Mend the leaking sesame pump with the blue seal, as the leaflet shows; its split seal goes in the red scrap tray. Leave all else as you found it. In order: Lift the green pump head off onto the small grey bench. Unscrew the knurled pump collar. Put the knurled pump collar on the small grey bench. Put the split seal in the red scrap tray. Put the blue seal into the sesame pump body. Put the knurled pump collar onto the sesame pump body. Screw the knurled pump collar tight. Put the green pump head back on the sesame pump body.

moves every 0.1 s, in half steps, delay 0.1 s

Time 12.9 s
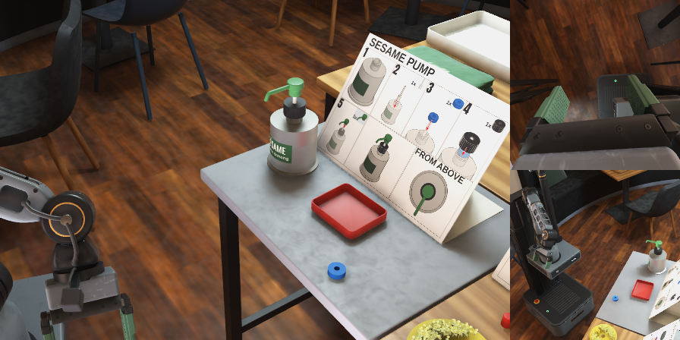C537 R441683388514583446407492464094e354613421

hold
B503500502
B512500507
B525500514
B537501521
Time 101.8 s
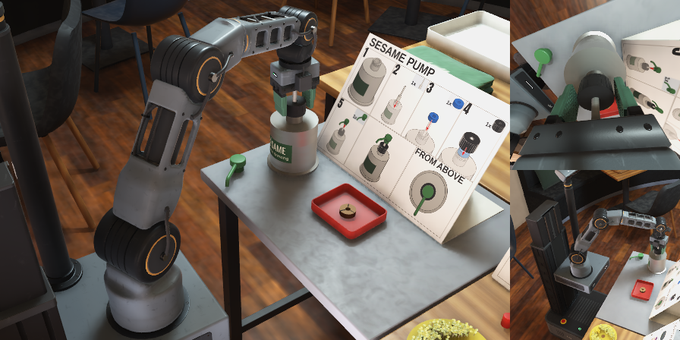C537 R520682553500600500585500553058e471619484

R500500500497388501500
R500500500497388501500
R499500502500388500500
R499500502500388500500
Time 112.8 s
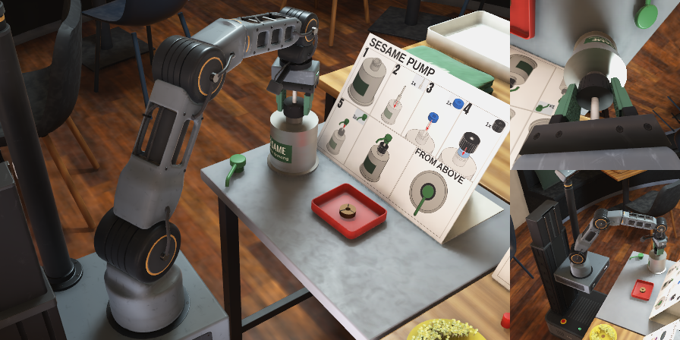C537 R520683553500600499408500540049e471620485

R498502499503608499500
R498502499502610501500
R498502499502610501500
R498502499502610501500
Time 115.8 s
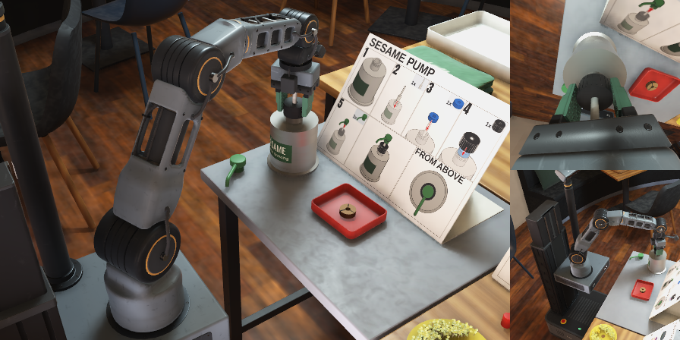C537 R520683553500600500591500459048e471619484

hold
hold
hold
hold
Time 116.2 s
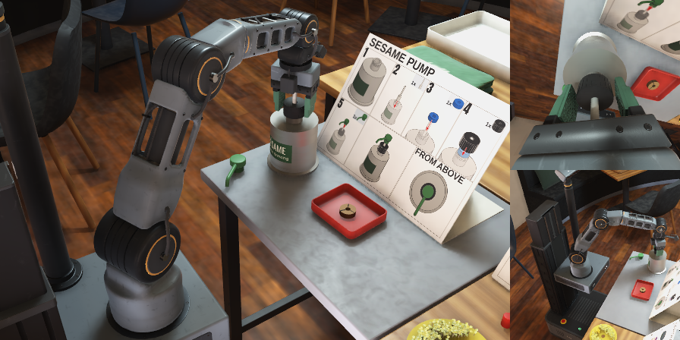C537 R520683553500600500590500457060e471619485

hold
R500490500
R498476499
R498452499
R498434499500500500497
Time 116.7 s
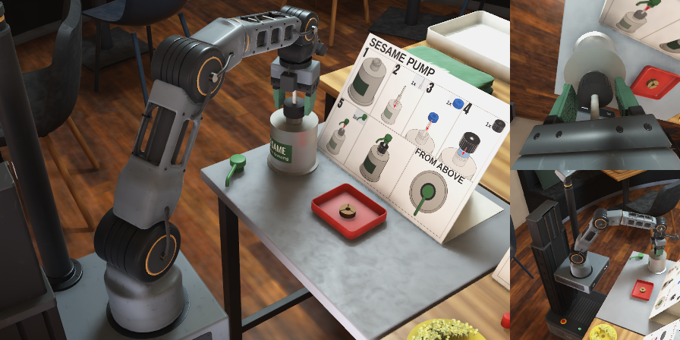C537 R520681553500600500590500457060e471619484

R498428499501498498500
R494438499503496499500
R479458496504490500500
R465476493504486500500
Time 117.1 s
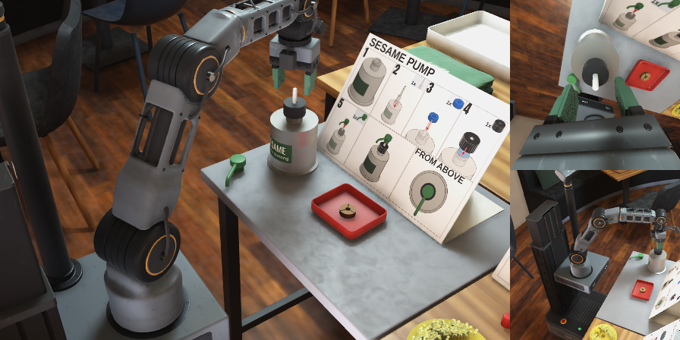C537 R519667553501600501591500458057e470618483

R455488491505484498500
R452496489507482499500
R442504486510478498500
R435512487512474499500
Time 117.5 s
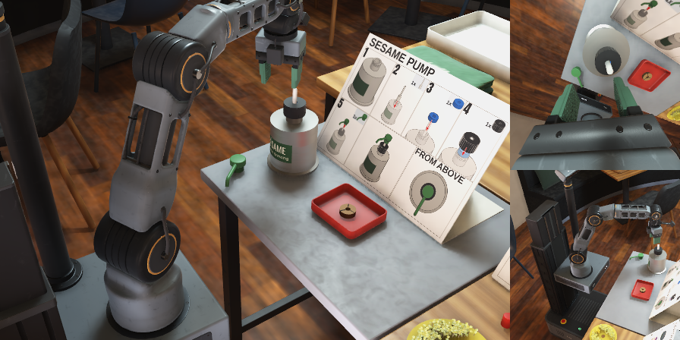C537 R511664551501600505595501468057e464614477

R432520488513468500500
R437528488516466499500
R444540487518466500500
R451550491518468500500
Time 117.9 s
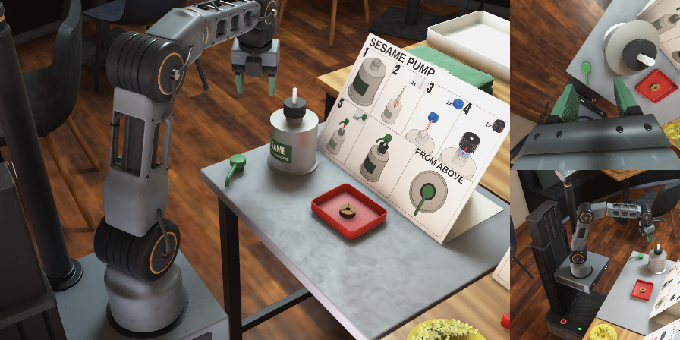C537 R497668548500599515599502490057e456610467

R462562494517470502500
R471570496517470502500
R480584499518472500500
R487594503518476500500
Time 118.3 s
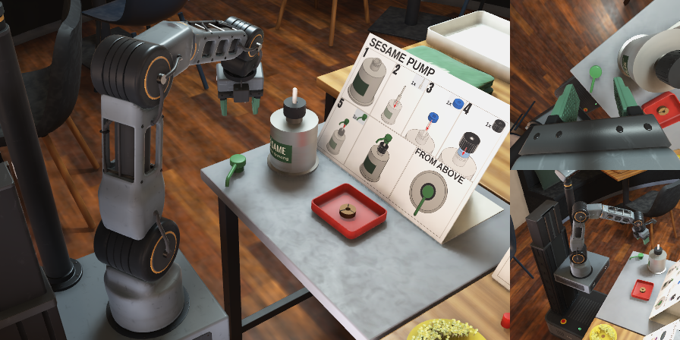C537 R489680547495596527599502512057e453608462

R495592502515482501500
R500580500511486501500
R500558500506492501500
R500536500504496500500
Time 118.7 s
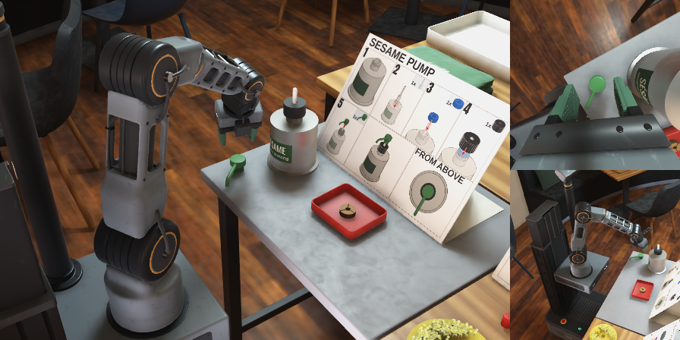C537 R487699547490593536596500527057e456609466

R500516500
hold
hold
hold
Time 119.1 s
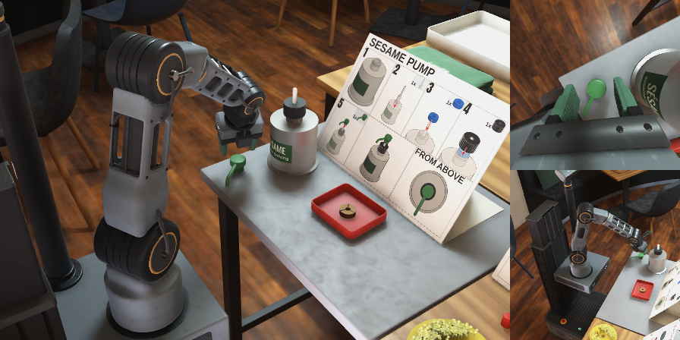C537 R487704547489592538596500528057e457610468

R500508500
R499516502
R499530502
R499536502
R500536500500498500500
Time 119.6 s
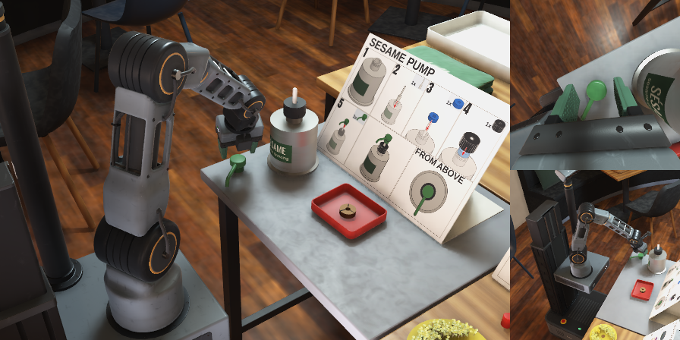C537 R487707547489592538596500528057e458610469

R500530500
R501524498
R500518500
R500510500
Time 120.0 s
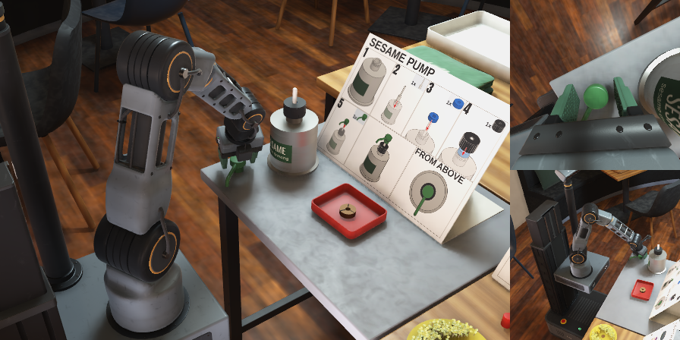C537 R487714547489592538596500529057e460612473

hold
hold
hold
R500500500499500502460
R500500500499500502460
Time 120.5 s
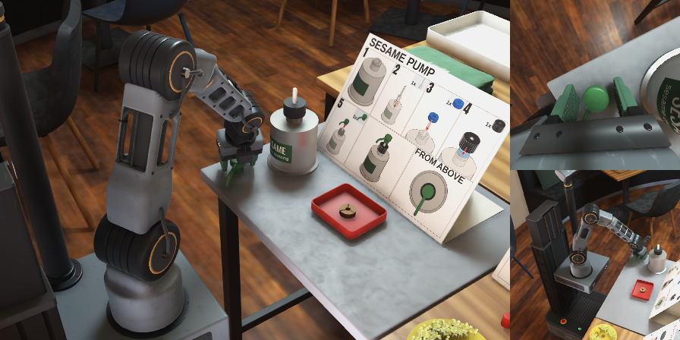C537 R487715547489592538596500529057e461612474

R500500500500500500460
R500498500501500498460
R500498500500500500460
R500500500500500500490
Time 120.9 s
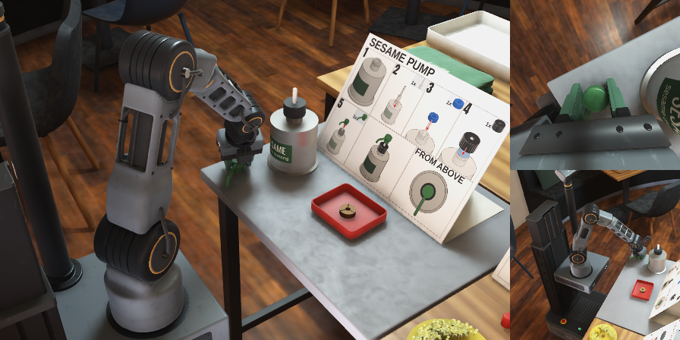C537 R487715547489592538596500529037e461612474

R500500500500500500490
R500500500500500500490
hold
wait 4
R500488500
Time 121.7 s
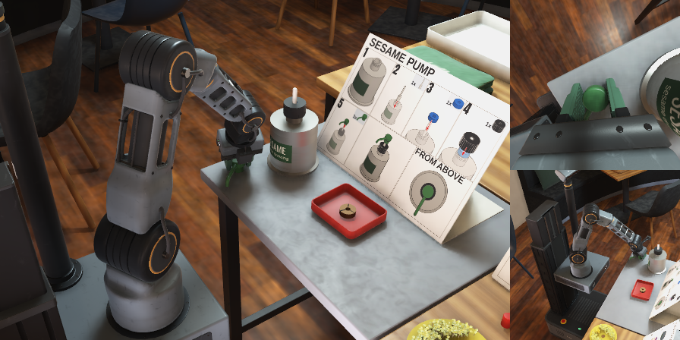C537 R487715547489592538596500529036e461612474

R500474500
R501448498500504500500
R501426498500508500500
R500404500500512500500
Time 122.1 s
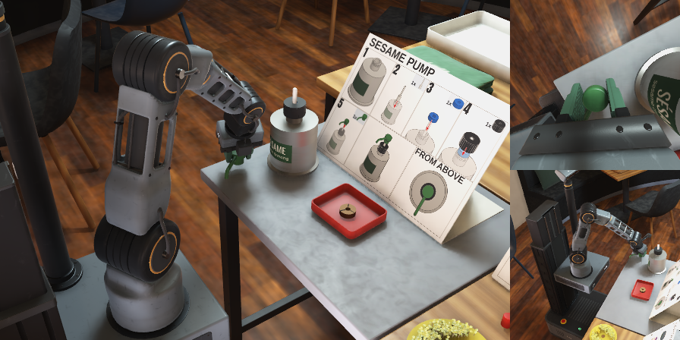C537 R487707547489592538596500527036e459611471

R500392500500516500500
R504386500500518500500
R508388502500520500500
R520398506500526500500
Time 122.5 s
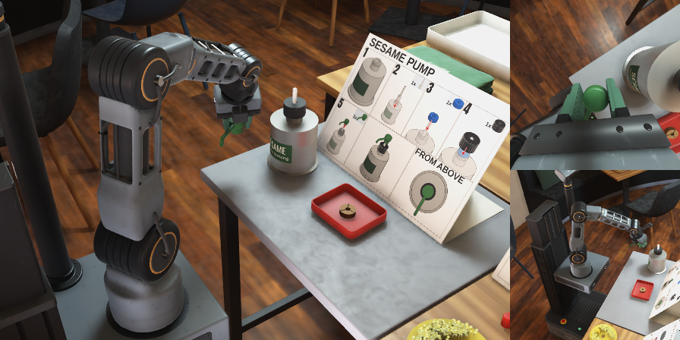C537 R488685547494592539599500516036e452608460

R532408507500530500500
R551422510500534500500
R566434516500536500500
R582452519500538500500
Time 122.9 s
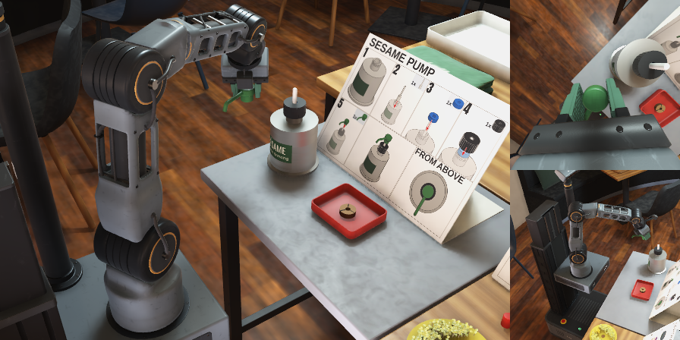C537 R496667549503592539600500493036e451608457

R595468521500538500500
R595486521500532500500
R584498520501526498500
R560506515501518498500
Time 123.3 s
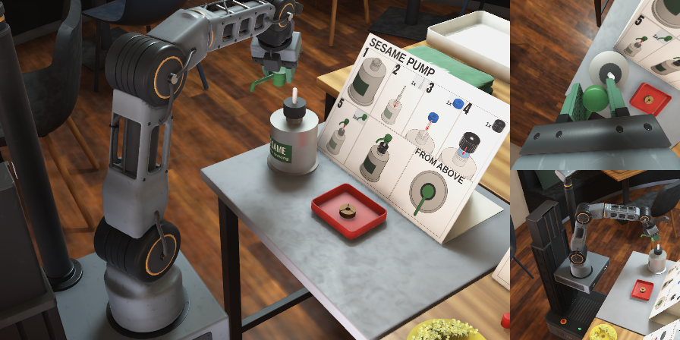C537 R514661553512592537595500469036e457609465

R536508509501512498500
R514506503
hold
R500502500
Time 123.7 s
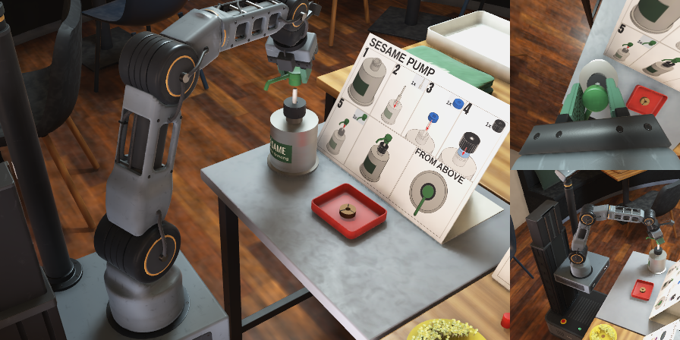C537 R521662555515592536592500462036e462611470

hold
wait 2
R500506500
R500512500
R500516500
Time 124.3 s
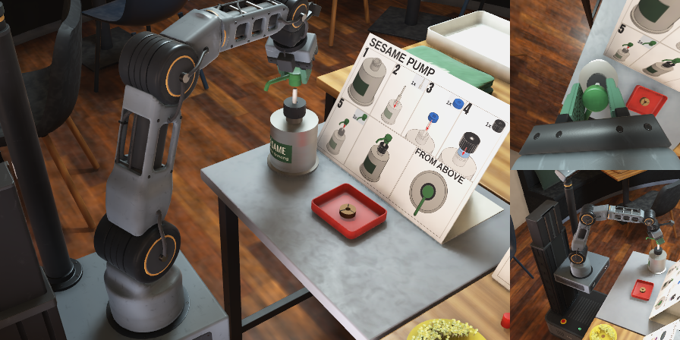C537 R521663555515592536593499462036e462611470

R500516500
R500518500
R502518501
R500518500
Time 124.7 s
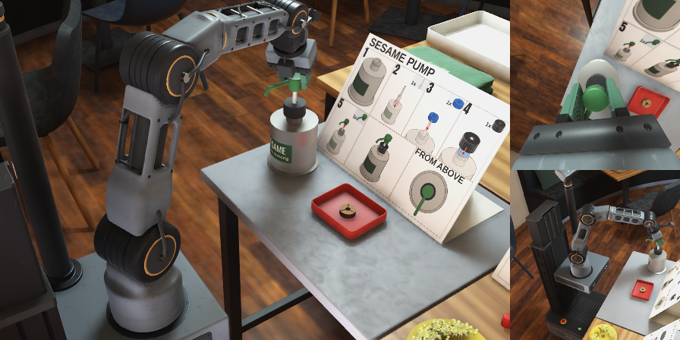C537 R521666555515592536593499462036e462611470

R500518500499500502500
R499522502
R502524501
R500522500
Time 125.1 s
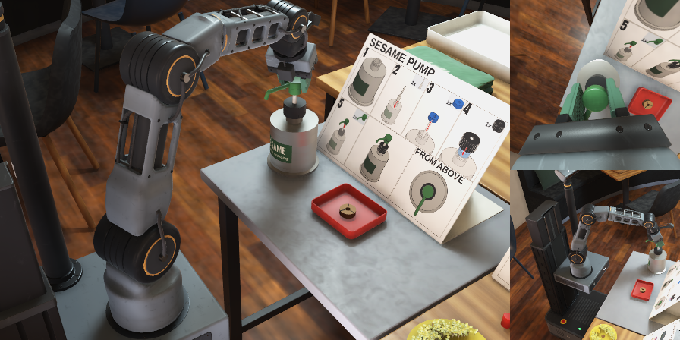C537 R521668555515592537593500462036e462611470

hold
hold
hold
R501506503
R499498502
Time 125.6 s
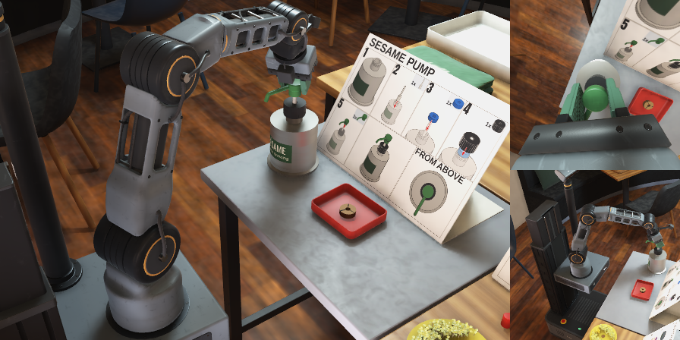C537 R521669555515592537593500462036e462611470

R500484500
R500470500
R500466500
R500474500
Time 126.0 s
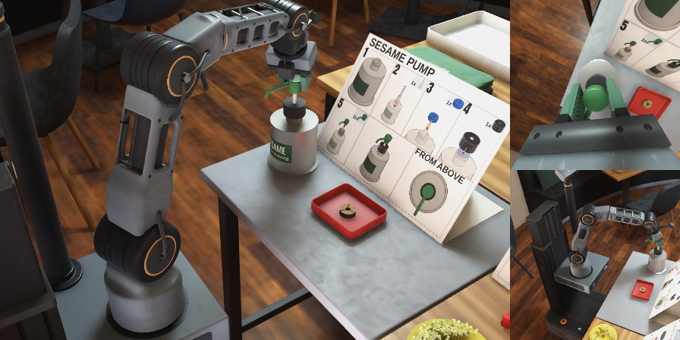C537 R521666555515592536593500462036e462611470

R500482500
R500486500
R500492500
hold
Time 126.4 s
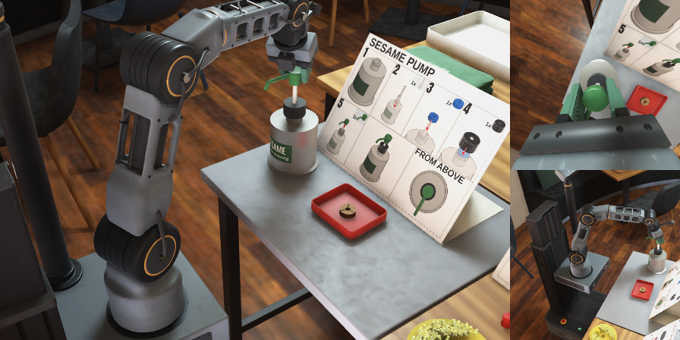C537 R521662555515592536593500462036e462611470

hold
R500504500
R500514500
R501526498
R500532500
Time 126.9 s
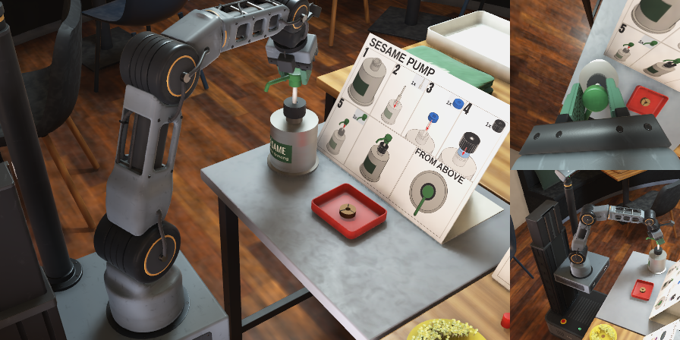C537 R521664555515592536593500462036e462611470

R500528500
R500520500
R500510500
hold
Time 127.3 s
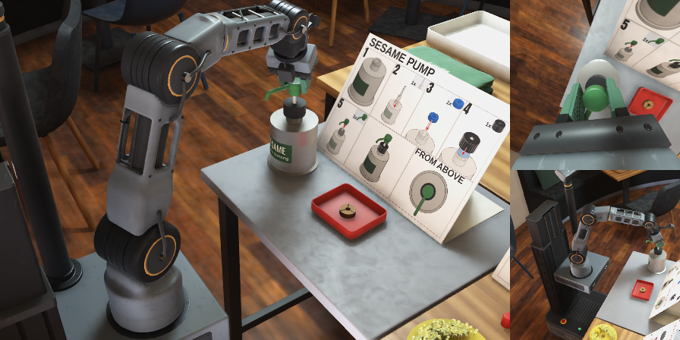C537 R521669555515592536593500462036e462611470

hold
R500500500500500500524
hold
hold
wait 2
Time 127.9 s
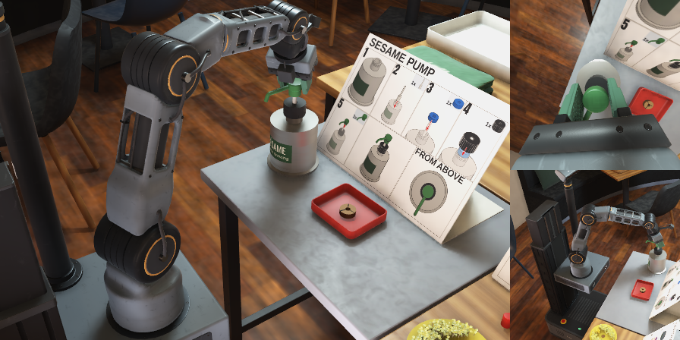C537 R521669555515592536593500462044e462611470

hold
hold
hold
R500494500
R500484500
